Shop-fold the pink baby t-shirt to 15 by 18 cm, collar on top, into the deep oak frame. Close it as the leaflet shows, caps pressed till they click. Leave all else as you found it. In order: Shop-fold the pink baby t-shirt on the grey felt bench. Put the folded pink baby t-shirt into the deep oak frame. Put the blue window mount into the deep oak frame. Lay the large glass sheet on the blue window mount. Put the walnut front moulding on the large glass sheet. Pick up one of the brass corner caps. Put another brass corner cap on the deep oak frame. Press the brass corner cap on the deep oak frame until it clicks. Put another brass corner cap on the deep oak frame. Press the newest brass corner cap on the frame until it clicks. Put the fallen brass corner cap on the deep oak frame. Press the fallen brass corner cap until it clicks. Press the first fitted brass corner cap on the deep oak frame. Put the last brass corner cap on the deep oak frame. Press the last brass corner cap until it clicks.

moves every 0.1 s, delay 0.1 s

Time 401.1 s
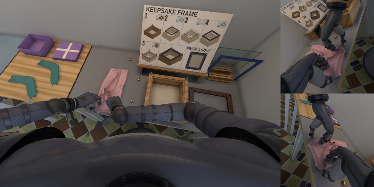C567 R461665296497600504445495584027t515526624i521568625m504568625r487568622l473571609e558619279 L433665300504600503426505433027t515474624i521432626m504432625r487432622l472430609e365568244 E500566

hold
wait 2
R500503500 L500502500
R500505500 L500505500
R500506500 L500506499
R500506500 L500506499
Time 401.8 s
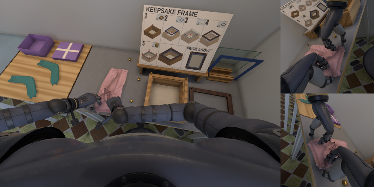C566 R461666297497600504445495584027t515526624i521568625m504568625r487568622l473571609e558620279 L433666301504600503426505433027t515474624i521432626m504432625r487432622l472430609e365569244 E500566

R500506500 L500506500
R500506500 L500506500
hold
hold
hold
R501502500501500501500 L500502500501500499500
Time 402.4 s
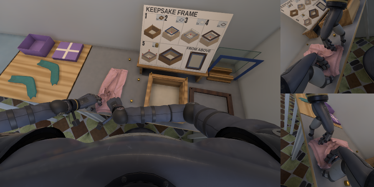C566 R461668297497600504445495584027t515526624i521568625m504568625r487568622l473571609e557620278 L433668301504600504426505433027t515474624i521432626m504432625r487432622l472430609e365571244 E500566

R501503499502500501500 L500503500
R501503499
Ri501500500 L500503500m501499501
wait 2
Rm500500501
Rt500504500i500496500m500496500r500495500l500495500 Lt500495500i500506500m500505500r500506500l500505500
Rm500495500
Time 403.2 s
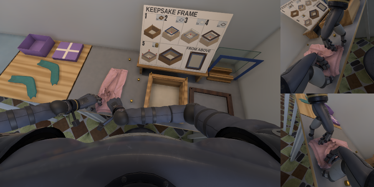C566 R461669297496600506445493583027t515526624i522568625m504568625r487568622l473571609e558620278 L433669301505600505426507433027t515475624i521432626m505433625r487432622l472430609e365571244 E500566

Rt500504500i499496500m500495500r500495500l500495500 Lt500494500i500506500m499505500r500506500l500505500
Rt500504500i499495500m500496500r500495500l500495500 Lt500493500i500507500m499505500r500506500l500505500
Rm500496500r500495500l500495500 Li500506499m500505500r500506500l500505500
Rt500503500i500495500m500496500r500495500l500495500 Lt500492499i500507499m500505500r500506500l500505500
Rt500504500i500494500m500496500r500495500l500495500 Lt500492499i500506500m500505500r500506500l500505500
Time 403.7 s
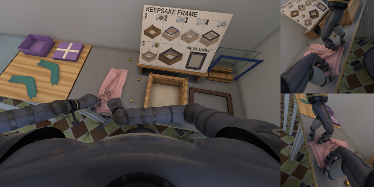C566 R461669297496600506445492583016t515532624i521563626m504562625r487560622l472563609e558620278 L433669301505600504426506433015t515471625i521442626m504440625r487441622l472438609e365571244 E500566

Rm500496500r500495500l500495500 Lt500492499m500505500r500506500l500505500
Rt500504500i500493499m500496500r500495500l500495500 Lt500494500i500505500m500505500r500506499l500505500
Rt500504500i500492499m500496500r500494500l500495500 Lt500495500i500506499m500499500r500506499l500505500
Rt499504500m500495500r500494500l500495500 Lt500494500l501505500
Rt499505500i500493499r500494500l501495500 Lt500492499l501505500
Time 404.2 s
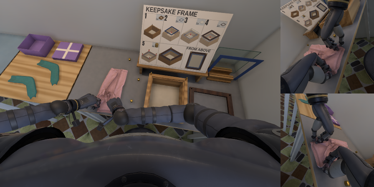C566 R461668297496600506445492583005t516536624i521557626m504557625r487553622l472555609e558620277 L433669301505600505426507434002t515463625i521448626m504444625r487450621l472445609e365571244 E500566

Rt500505500i500498499m500495500l501495500 Lt500494498m500502500
Rt500506500m500495500 Lt501489496i499508497m500504499l500503500
Rt500508499m500499500 Lt501484494i498511496m500506499
Rt500506498i500496499m500498499 Lt502483494i498511496
Rt501511496i499492498m501496498
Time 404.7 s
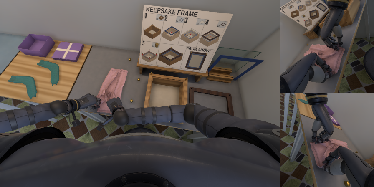C566 R461668297496600506445492583001t515539626i521556626m504554626r487547622l473549609e558620278 L433669301505600505426507433001t515462625i522448626m504443625r487453621l472451609e365571244 E500566

Rt501516494i499489497m501494498 Lt502482494i499511496
Rt501518493i499489496
hold
Rm500494497
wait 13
R501499499 L498498499
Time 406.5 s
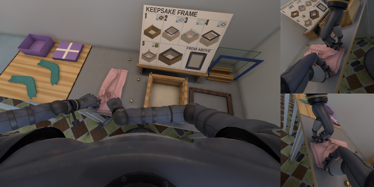C566 R461668297496600506445492583000t515540625i522555626m504554625r487547622l473548609e558620278 L433669301505600505426507433000t515462625i521449626m504444625r487453621l472451609e365571244 E500566

R501494499e500498504 L498494498
R500491499e500497505 L499490498m501504498
R500489498 L500489498i499512495
R500488498 L500489498
R500488499 L500489498
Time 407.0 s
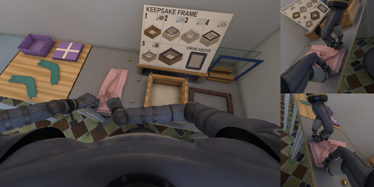C566 R461665296497600506445493584000t515540625i522554626m504554625r487547622l473548609e558620279 L433664300505600505426507433000t515461625i522448626m504445625r487453621l472451609e365568243 E500566

R499489499 L500489498m500504498
R499490498 L500489498
R500493499 L500493499
hold
hold
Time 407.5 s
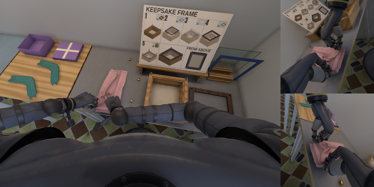C566 R461660295496600506445493584000t515540625i522554626m504554625r487547622l473548609e557619279 L433660299505600504426507433000t515461625i522448626m504445625r487453621l472451609e363563243 E500566

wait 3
R500497497 L500497498
R499493495 L499493496
R498489492 L499489494
R498486491 L499486492
R499484489e495499502 L498483489
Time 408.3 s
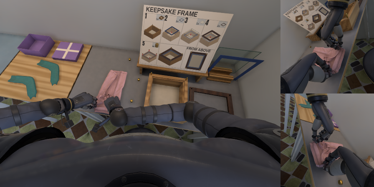C567 R461657293496600506445493584000t515540625i522554626m504554625r487547622l473548609e557619279 L432657298505600505426507433000t515461625i522448626m504445625r487453621l472451609e363560242 E500566

R499482489 L499481489
R499481491 L500480493
R499480495 L500480498
R500480501 L500481503
R501481508 L501483508
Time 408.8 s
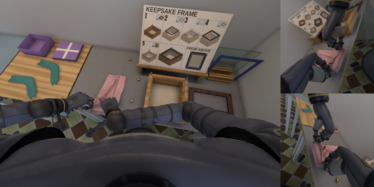C566 R460647289496600506446493584000t515540625i522554626m504554625r487547622l473548609e553619280 L432647294505600505426507433000t515461625i522448626m504445625r487453621l472451609e362549241 E500566

R503488515498500500500 L503489515498500500500
R504495520497500501500 L504495521497500500500
R504498523497500501500e508493512 L504498523497500500500
R504498524497500500500 L504498523497500501500
R504498523497500500500 L504498523497500501500
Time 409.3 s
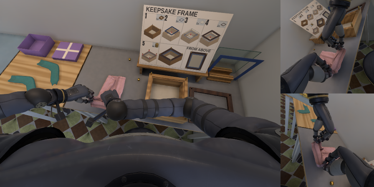C566 R461642297496600503446495584000t515540625i522554626m504554625r487547622l473548609e555616284 L433642302505600501426504433000t515461625i522448626m504445625r487453621l472451609e362552241 E500566

R505499522497500501500 L504499522497500500500
R505501522497500501500 L505501522497500500500
R505503523497500501500 L505503522497500501500
R505504523497500501500 L505504522497499501500e510533510
R505505522497500501500 L504504522497499501500
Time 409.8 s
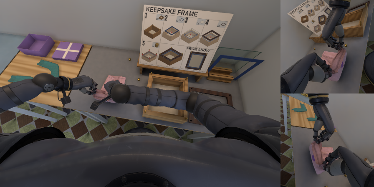C566 R464642309495600497445500584000t515540625i522554626m504553625r487547622l473548609e559613288 L435642314504600495426499433000t515461625i522448626m504445625r487453621l472451609e365568245 E500566

R504504522497500501500 L504504522497500501500
R504504522497500501500 L504504522497500501500
R505504522497500500500 L505505522497500501500
R505505522496501500500 L505505522497500501500
R505506522496500501500e503493508 L505506521497500501500
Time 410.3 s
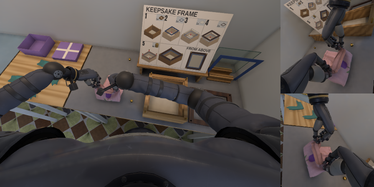C566 R466644320494599490445505584000t515540625i522554626m504553625r487547622l473548609e561611291 L438644325502599489426494433000t515461625i522448626m504445625r487453621l472451609e371582253 E500566

R505508521497500501500e504493508 L504507521497500501500
R505508521497500501500 L504508521497500500500
R504508520497500501500 L505508521497500500500
R504509520497500501500 L505508520497500501500
R504509520497500501500 L504508520497500501500
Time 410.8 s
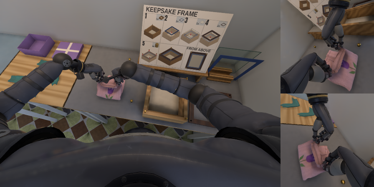C566 R468648332492598484445510583000t515540625i522554626m504553625r487547622l473548609e562608294 L440648337502598482426489434000t515461625i522448626m504445625r487453621l472451609e379591264 E500566

R504507517497500500500 L503508517498500501500
R503505514498500500500 L503506514498500501500
R502503509 L502504509
R501503506499500501500 L501502506499500500500
hold
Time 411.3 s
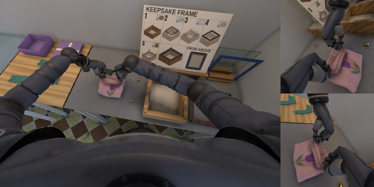C567 R470652340492597479445513583000t515540625i522554626m504553625r487547622l473548609e561606296 L442652345500598478426485434000t515461625i522448626m504445625r487453621l472451609e385595272 E500566

hold
hold
hold
hold
R501503502499500500500 L501503502499500500500
R501506504497500500500 L501506504497500501500
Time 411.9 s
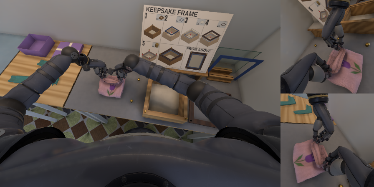C566 R470652341491597478445513583000t515540625i522554626m504553625r487547622l473548609e561606297 L442652346500597477426485434000t515461625i522448626m504445625r487453621l472451609e386595272 E500566

R501509507495500501500 L502510507495500501500
R502513509494500501500 L502513509494500501500
R502516510494500501500 L502516510494500501500
R502517510495500501500 L502517510495500501500
R502515508496501501500 L502515508496500501500
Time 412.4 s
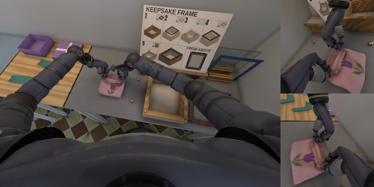C567 R471659344490595469445521581000t515540625i522554626m504553625r487547622l473548609e558605297 L442659349499595468426478436000t515461625i522448626m504445625r487453621l472451609e392597279 E500566

R501512506 L501512505498500501500
R501509503499500500500 L500508503499500501500
R501506502 L500506502
hold
L500501501
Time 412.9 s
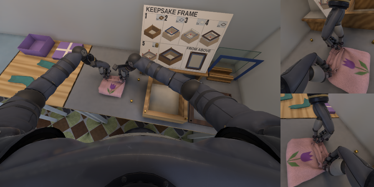C566 R471664347489593466445523580000t515540625i522554626m504553625r487547622l473548609e555605297 L443664352498593464426474437000t515461625i522448626m504445625r487453621l472451609e397599283 E500566

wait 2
Rt501517494m501495498l500501500 Li498512496l500499500
R500500500501500500500t501508496i499497498m500501499r500506501l499506501 L500500500501500499500t501491496i499504498m500499499r500494501l499494501
R500499500502500499500t500493499i500510500m500511500r499515501l498514501 L500499500503500499500t500506499i499491500m500490500r500486501l497484501
R500499499503500499500t500482500i500517500m500516500r499522500l499523500 L500498499504500500500t500517499i499483500m500489500r499479501l499478501
R500498499504500499500t500480501i500517500m500513500r500516499l500519500 L500498499504500500500t500519500i499480499m500487500r500481500l501481499
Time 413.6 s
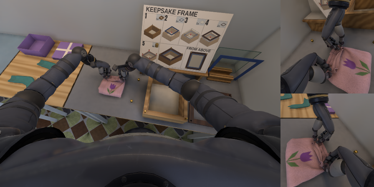C567 R471664347490594468445522581006t515538624i521559626m504559625r487556623l471558610e555605297 L443664352498594467426477437005t515462624i522445626m504440625r487444622l470441610e397599282 E500566

R500498499505500500500t500486500m500510500r501507499l501511499 L500498500504500499500t500514500m500490500r501488499
R500498500505500500500i500503500r501506499l501505499 L500498500504500499500t500505500i500494499r501494499l502495499
R500498500504500499500t500499500 L500498500504500499500i500499500
R500498500503500499500 L500498499504500499500
R500499500503500499500 L500498499503500499500
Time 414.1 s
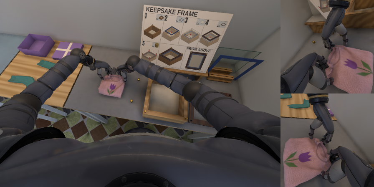C566 R471663347491597476445516582037t515521624i521572626m504572625r487572621l472574609e557606296 L443663352500597474426482435037t515479624i521428625m504427625r487427621l473425609e394599279 E500566

L500499500502500500500
R500499500502500500500 L500500500501500500500
hold
hold
hold
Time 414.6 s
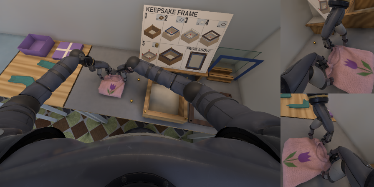C566 R471663347491597479445513583036t515521625i521572626m504573625r487572621l472575609e558607296 L443663352500597477426485435036t515479624i521428625m504427625r487427621l473425609e393599277 E500566

hold
R501500501 L501500501501500500500
R502499502502500500500 L502500503503500499500
R503498504503500499500 L503500505504500499500
R503498505504500499500 L504500506504500499500
R504497507505500499500 L504500508505500499500
R504497508505500499500 L504501508505500499500
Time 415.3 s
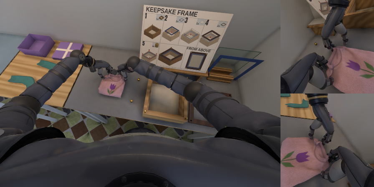C566 R472662349492598483446510583036t515521625i521572626m504573625r487573621l472575609e559606296 L444663354501598482426489434036t515479624i521428625m504427625r487427621l473425609e394600277 E500566

R504497509505500499500 L504500510505500499500
R505496510505500499500 L505500511505500499500
R505495510505500499500 L504500513506500500500
R504495510505500499500 L503499512505500500500
R503494507505500500500e504497503 L502494509505500499500
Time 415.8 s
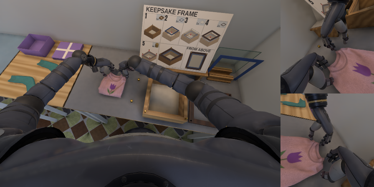C566 R475660354494599492446504584036t515521625i521572626m504573625r487573621l472575609e560606297 L446663360503600491426496433036t515479624i521428625m504427625r487427621l473425609e396601278 E500566

R502493504505500500500 L501489504505500499500
R502492502506500499500 L499487501505500499500
R501492500506500499500 L498486501505500499500
R501493499504500499500 L498488500504500499500
R501495500503500499500 L499491500504500499500
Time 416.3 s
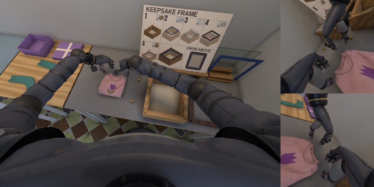C566 R476656357495600502446496584036t515521625i521572626m504573625r487573621l472575609e562605297 L446658363504600500426504433036t515479624i521428625m504427625r487427621l473425609e394601277 E500566

R500496500 L499494500
R500498500501500500500 L499496500501500500500
R500499500501500500500 L500497500
hold
hold
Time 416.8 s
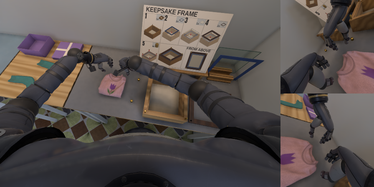C566 R476655357496600506446493584036t515521625i521572626m504573625r487573621l472575609e563605297 L446655364505600504426507433036t515479624i521428625m504427625r487427621l473425609e392600275 E500566

hold
R499501498t500493500i500507500m500507500r500507500l500507500 L500502498t500507500i500493500m500493500r500493500l500493500
R498503496 L499503495
R497505493499499499500 L498504492499501501500
R495506492498499499500 L498505491499501502500
R494507491498499499500 L498508489499501502500
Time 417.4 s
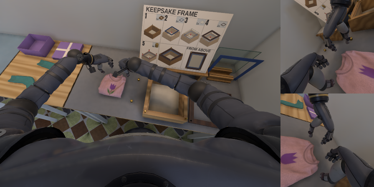C566 R475656356497600505445494583049t515515625i521579626m504579625r487579621l472581609e563606296 L445656362505600504425506434049t515485624i521421625m504421625r487421621l473419610e392600274 E500566

R495508490498499498500 L497509487498501502500
R496509491 L497509488498502502500
R496509492499500499500 L498509490
R498509495 L499510493
R499508497499500500500 L500509496
